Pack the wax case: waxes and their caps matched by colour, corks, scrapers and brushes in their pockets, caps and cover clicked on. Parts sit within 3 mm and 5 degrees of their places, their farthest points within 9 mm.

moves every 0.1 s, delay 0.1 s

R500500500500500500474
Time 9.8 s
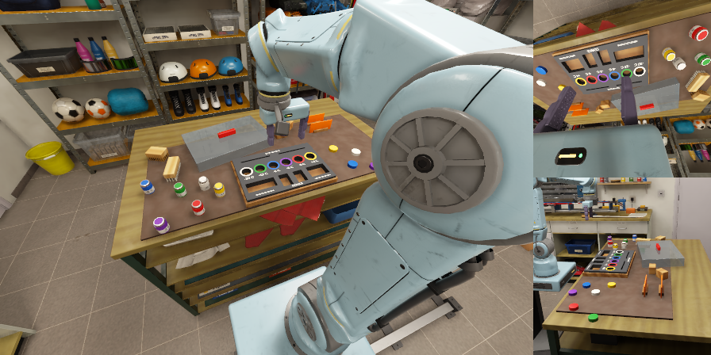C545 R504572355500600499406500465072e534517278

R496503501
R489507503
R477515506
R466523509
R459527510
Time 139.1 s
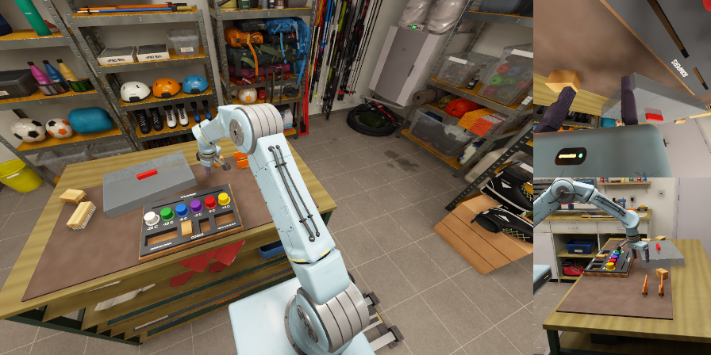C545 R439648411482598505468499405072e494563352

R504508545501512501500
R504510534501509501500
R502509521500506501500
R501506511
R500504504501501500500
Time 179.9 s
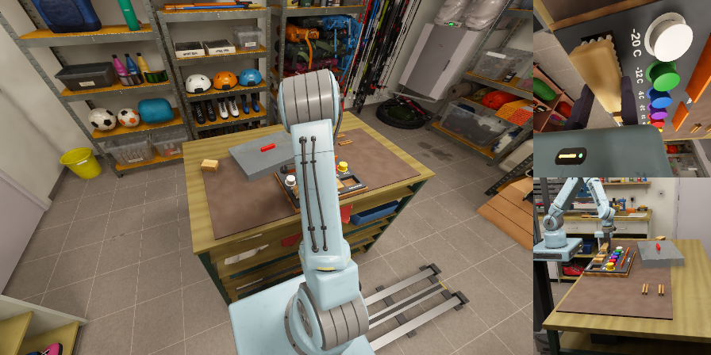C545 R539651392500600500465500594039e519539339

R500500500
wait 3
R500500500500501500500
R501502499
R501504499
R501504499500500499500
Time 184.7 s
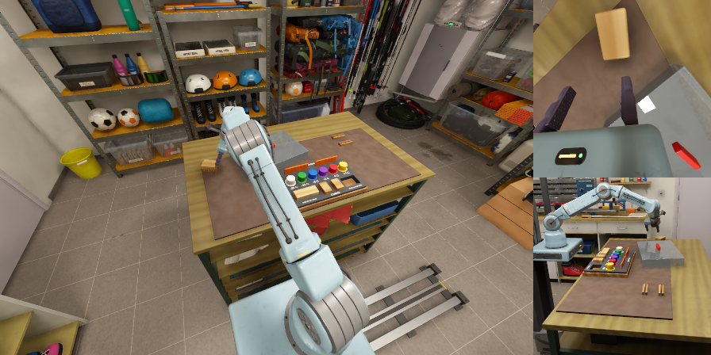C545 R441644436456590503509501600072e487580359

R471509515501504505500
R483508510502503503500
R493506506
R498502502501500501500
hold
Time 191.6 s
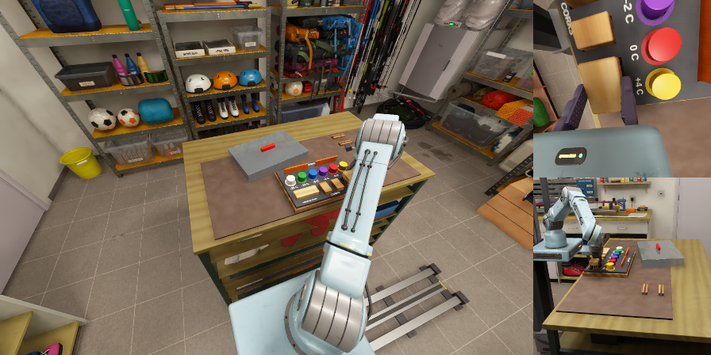C545 R590652412453586482465500593049e573573360

R500505500
R500504500
R500505500
R500505500
R500505500
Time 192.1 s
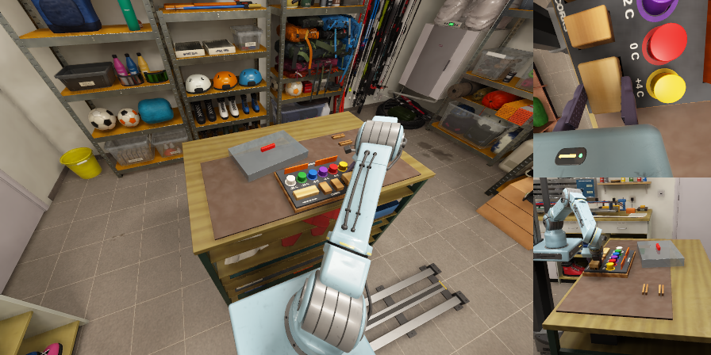C545 R590655412453586482465500593049e573574360

R500505500
R500505500
R500505500
R500504500
hold
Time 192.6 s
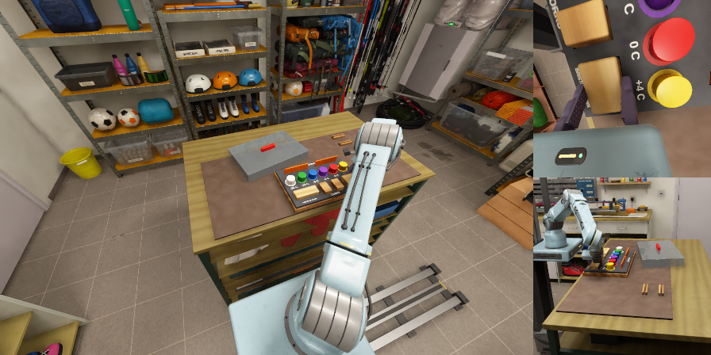C545 R590658412453586482465501594049e573575361

hold
R500501500500500500510
R500501500500500500508
hold
hold
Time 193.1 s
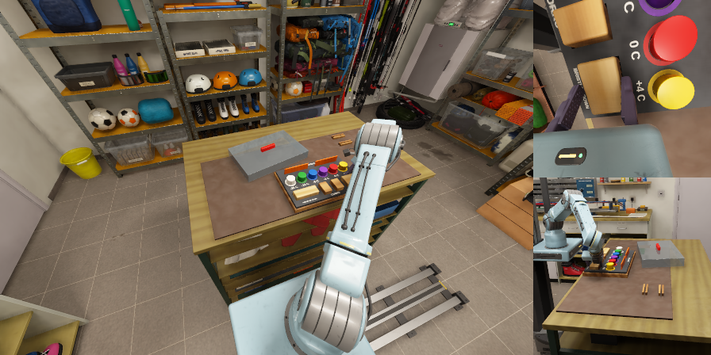C545 R590658412453586482465500594057e573576361

R500498500
R500491501
R499483502501499499515
R494480504501494499500
R490481505500488498500
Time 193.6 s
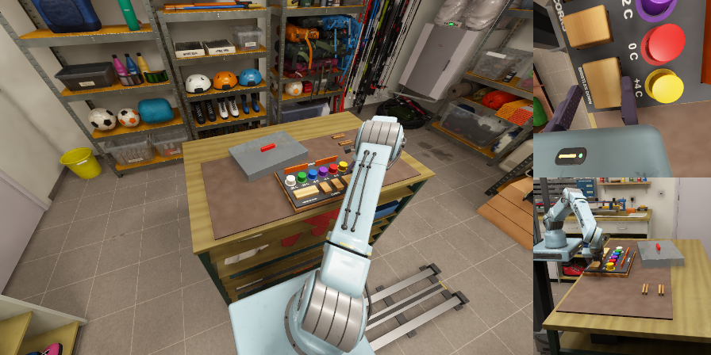C545 R589652413454587481461500592071e572573360

R487485506501484498500
R486490506501482498500
R486494507501481497500
R486497507501481497500
R485496507502481498500
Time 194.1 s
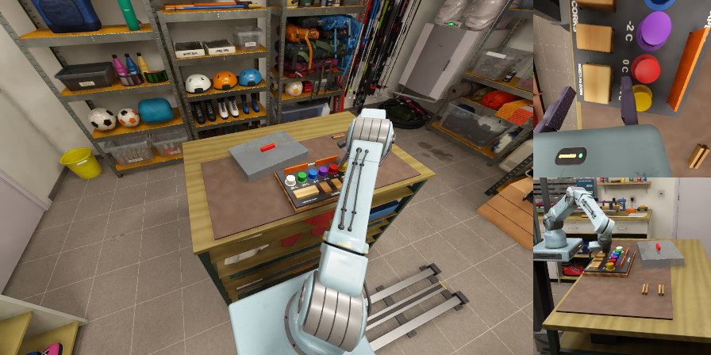C545 R582646416467589469432501574072e565572363

R486496507502482498500
R486497507502482498500
R486498507502481498500
R486498507502481498500
R486498508503482498500
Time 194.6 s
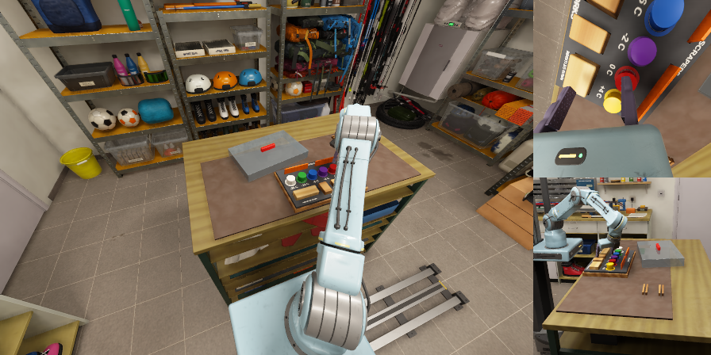C545 R574645420483591463411501545072e557572365

R486498508503482498500
R486498508502482499500
R486499508502481499500
R486499508503481499500
R486499508503482499500
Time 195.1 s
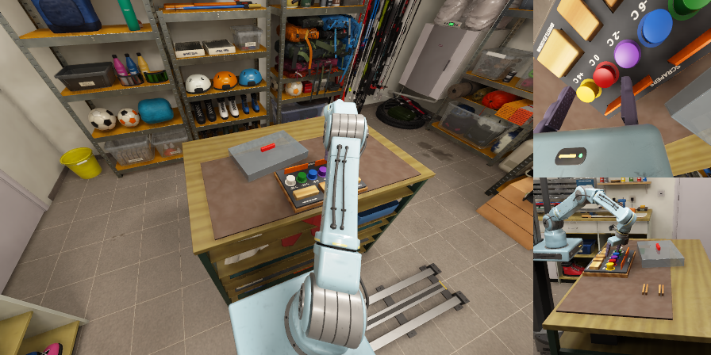C545 R566644424498594465401502511072e550571366

R486499508503482500500
R486499509503481500500
R486499508503482500500
R486499508503482500500
R486499509503482500500
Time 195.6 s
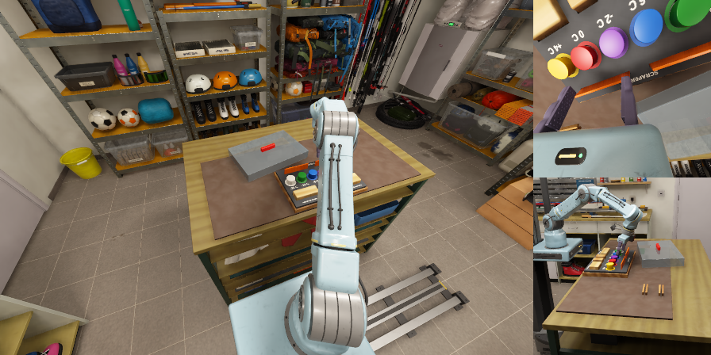C545 R559644429509595472403502476072e544569366

R485499509503481500500
R485499509503481501500
R485498508503482501500
R485499509503482501500
R485499509502482501500
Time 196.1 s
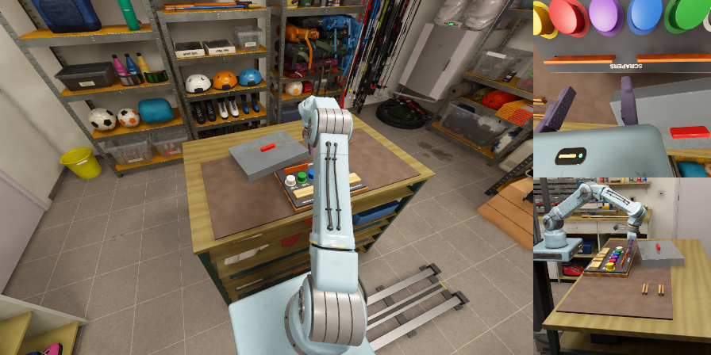C545 R550643434516597482418503443072e540567365

R485499509502482502500
R485499509503481502500
R485499509503482502500
R484498509502482502500
R484499509502482502500
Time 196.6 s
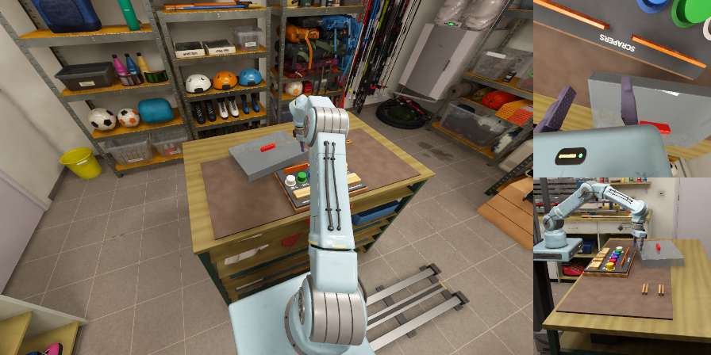C545 R542642439517598492442503418072e537567365

R484499509502481502500
R485499508501482503500
R485499508501482503500
R485500508501482503500
R484499509501481503500
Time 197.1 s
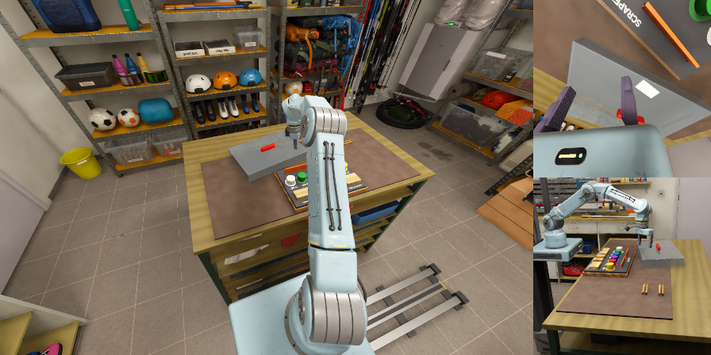C545 R533642443513599500475503403072e536567365

R484500509501482503500
R484500508501482503500
R484500508501481503500
R484500508501482503500
R484501508500482503500
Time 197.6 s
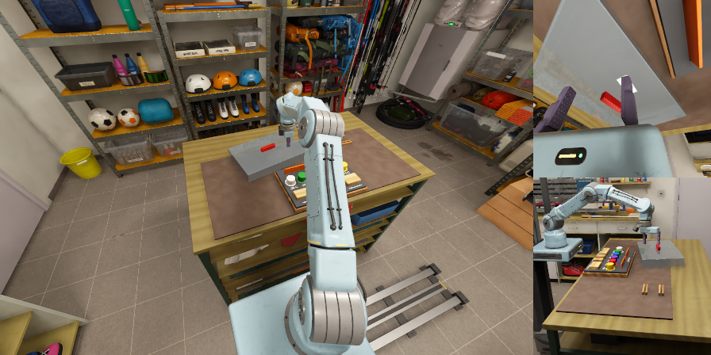C545 R524642448507600505510504401072e535570367

R483501508499482503500
R484502508499482503500
R484502508500482503500
R485504507500483503500
R487505506499486502500
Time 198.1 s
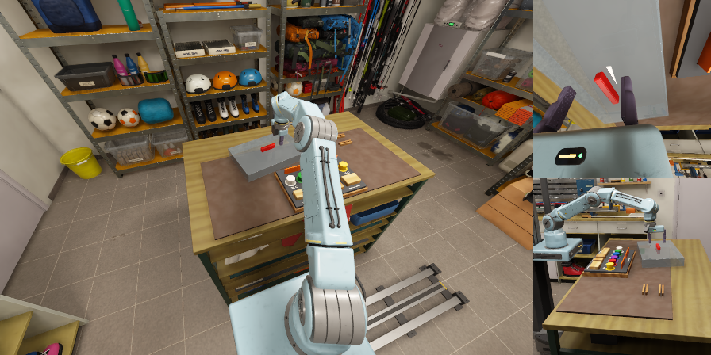C545 R515643452499600505543505410072e533577371

R491507504499490501500
R494506503500494501500
R498503501500497501500
hold
hold
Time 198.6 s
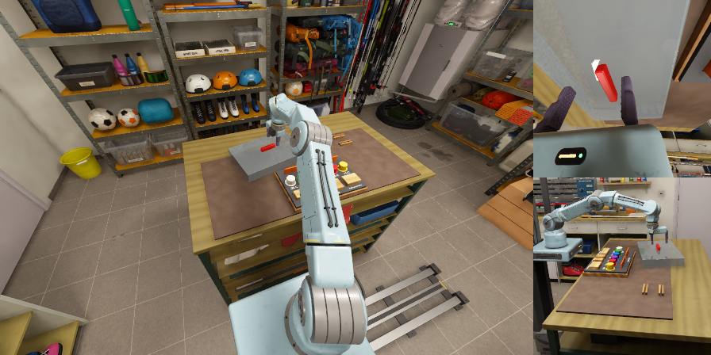C545 R513645453497600504552505415072e532581372

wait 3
R494503501500501500461
R487505501
R479510502
R478513503
R483515504
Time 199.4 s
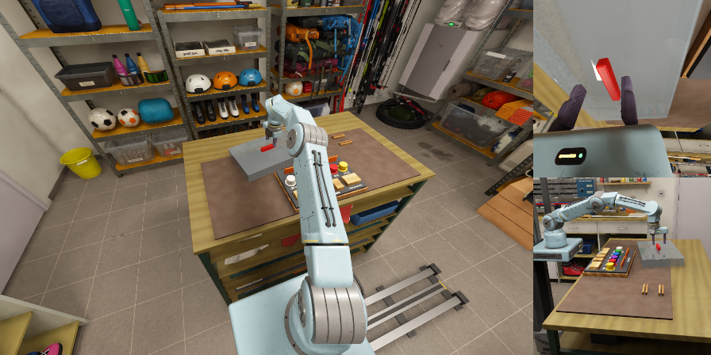C545 R506648454497600504552505415041e526586374

R492515503
R498512502
R500507501500500500491
hold
R499501501
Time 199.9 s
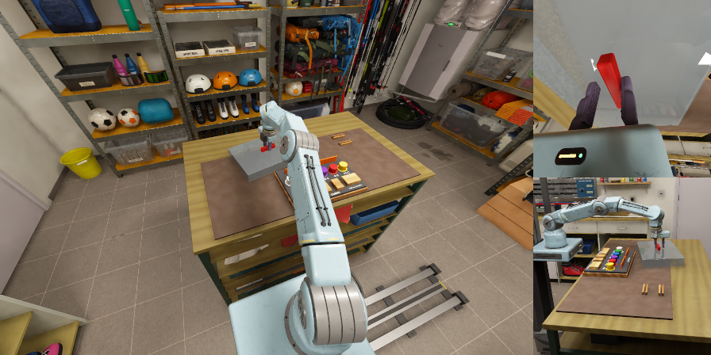C545 R503654455497600504552505414025e525590375

R499500501500500500484
hold
hold
hold
hold
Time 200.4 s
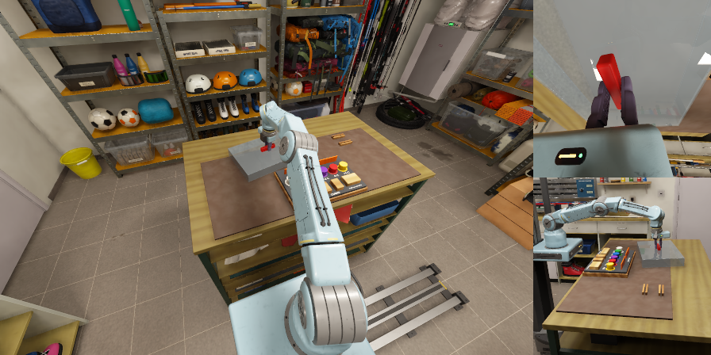C545 R503654455497600504552504414016e524591375

hold
R500499500
R500492500
R501483498
R508469493501501501500
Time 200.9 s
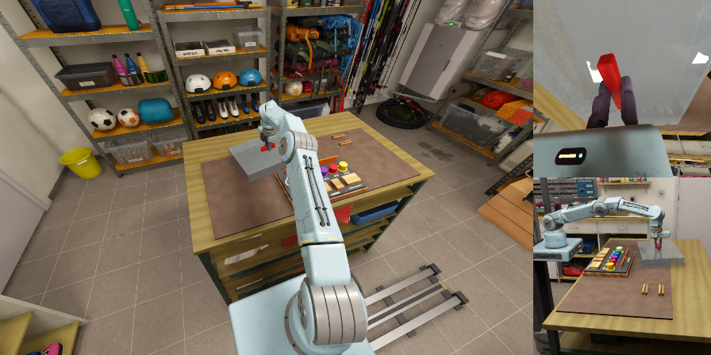C545 R503652455498600503552504415015e525588374

R516458485500502500500
R526461478500503500500
R532472472499503500500
R539481468499503499500e534456475
R540488467499504499500
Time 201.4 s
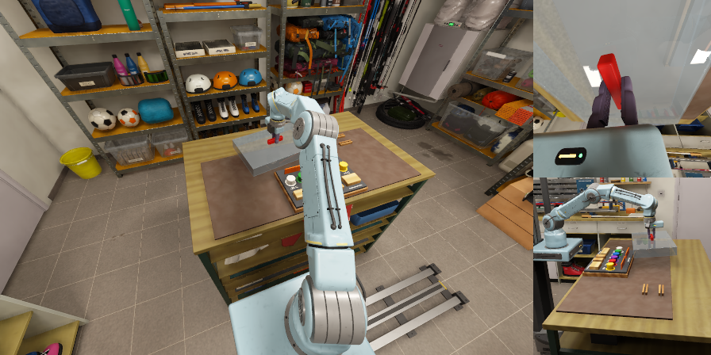C545 R515635444498600503548504412015e538564363

R541493466499504500500
R541497466499504500500
R541498467499504499500
R541499467499504499500
R541502467498504500500
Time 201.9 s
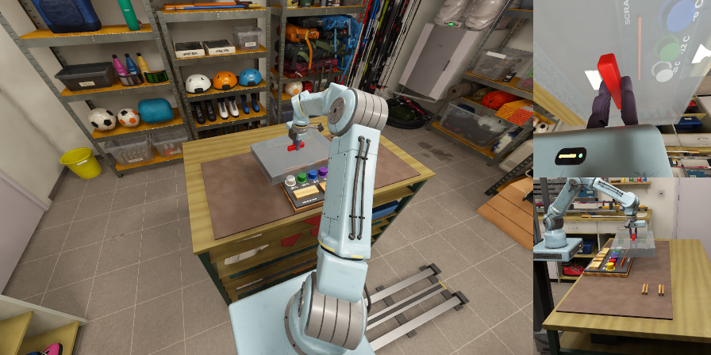C545 R538633426499600502542502409015e553549349

R541505468498504500500
R537511471499504500500
R533516473499503499500
R524519480499502499500
R515517489
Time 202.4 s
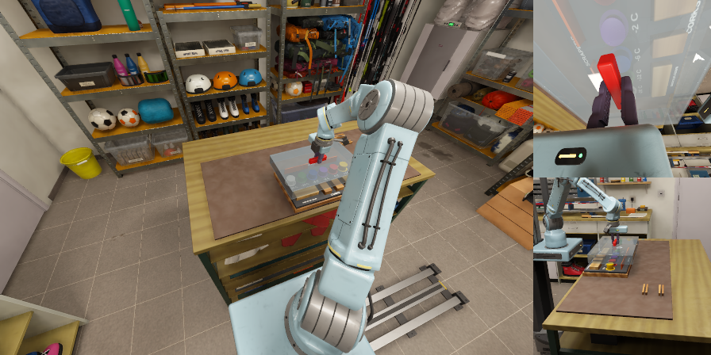C545 R558639410500600500536500407015e562544341

R507512495500501500500
R502505499
R499501500
hold
hold
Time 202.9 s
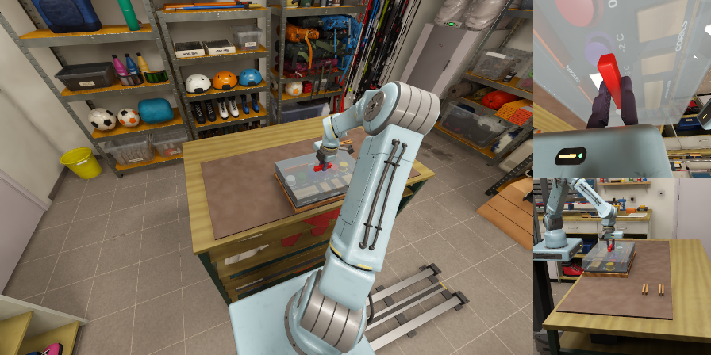C545 R561644408500600500535500406015e563545341

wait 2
R500499500
R501501501501500500500
R501502501
R500503500
R499504500
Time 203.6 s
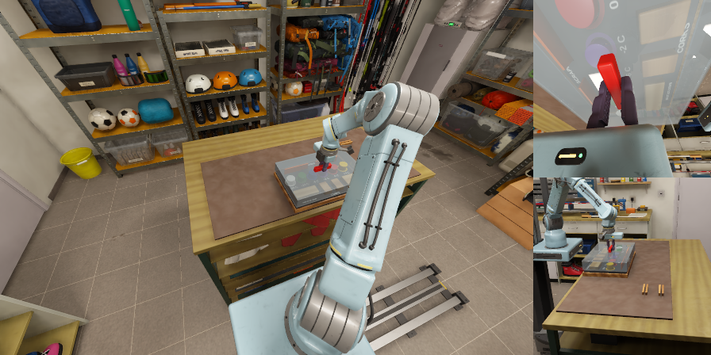C545 R561646408500600500535500406015e563546342

R500504500
R500504500
R500503500
R500503500
R500503500
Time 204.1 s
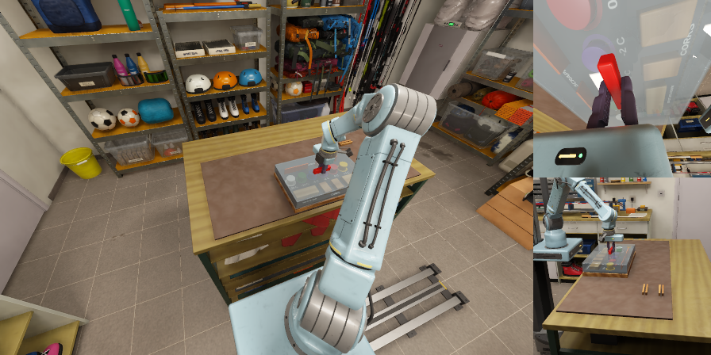C545 R561648408500600500535500406015e564547343

R500505500
R500507500
R500509500
R500511500
R500513500
R500515500
R500518500
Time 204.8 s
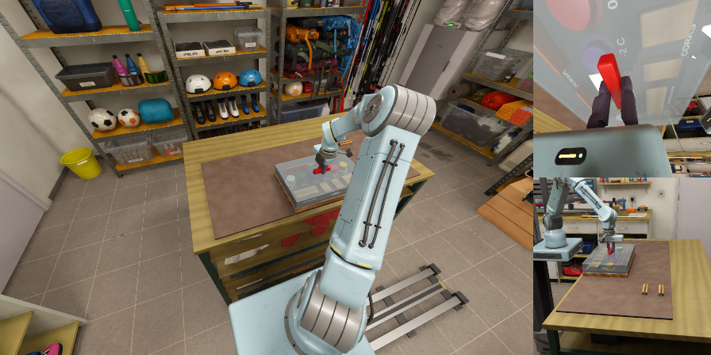C545 R561649409500600501535501406015e564547344

R500520500
R500499501
hold
hold
hold
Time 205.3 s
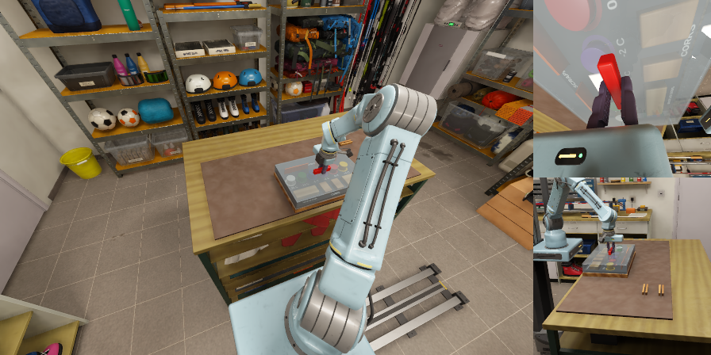C545 R561648408500600500535500406015e564547343

hold
hold
R500498501
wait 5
R500500501500500500510
R500500501500500500507
hold
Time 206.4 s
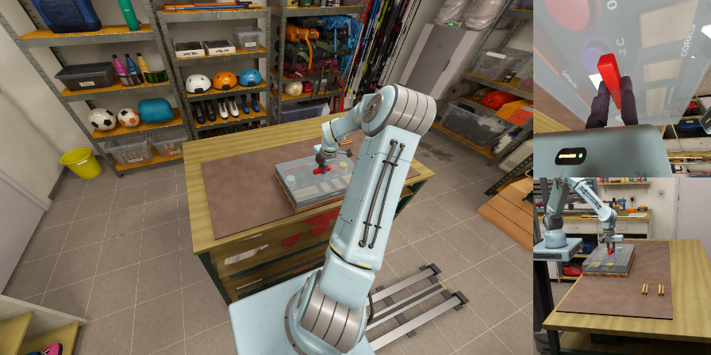C545 R561649408500600500535500406022e564547343

hold
R500499501
R501495500
R501488499
R500477498
R501469497500500500540
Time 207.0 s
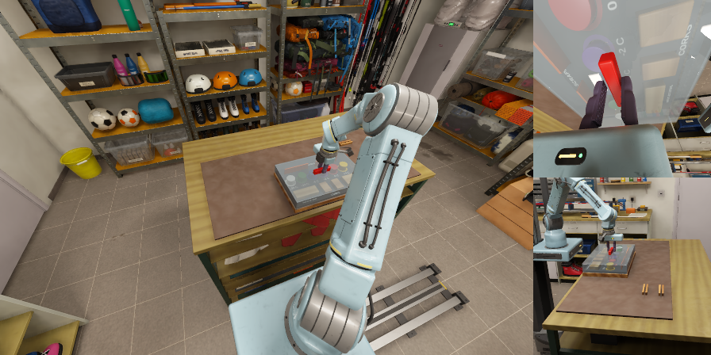C545 R561645408500600500535500406022e563544340

R503464490500500500540
R506462481500500500540
R509469474500500500540
R510479472500500500540
R508487478500500500540
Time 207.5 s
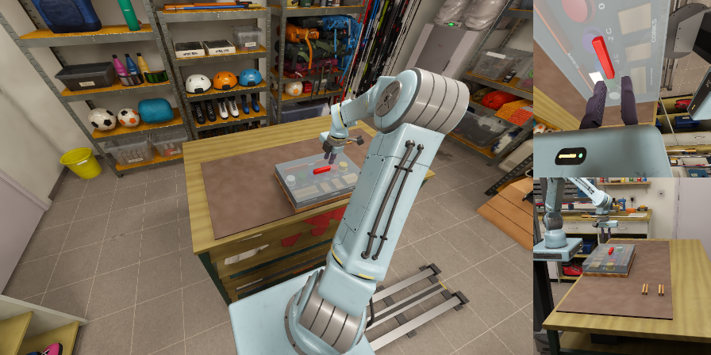C545 R564627399500600501535501406022e561533326

R505493486499500500540
R502497494499500500540
hold
R500500500
hold
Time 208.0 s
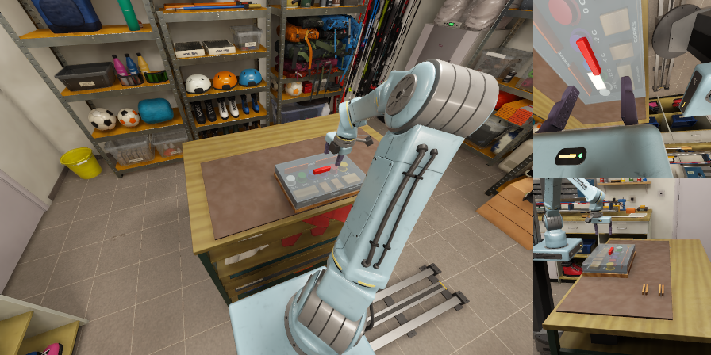C545 R566624394500600501535500406072e561531322

hold
hold
hold
hold
hold
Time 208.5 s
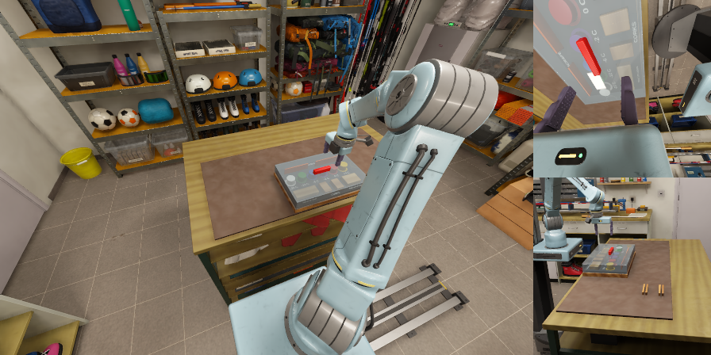C545 R566624394500600500535500406072e561531322

hold
hold
hold
hold
hold
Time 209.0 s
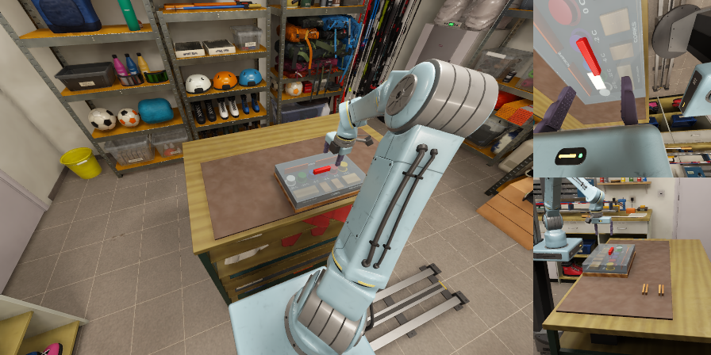C545 R566624394500600500535500406072e561531322

done
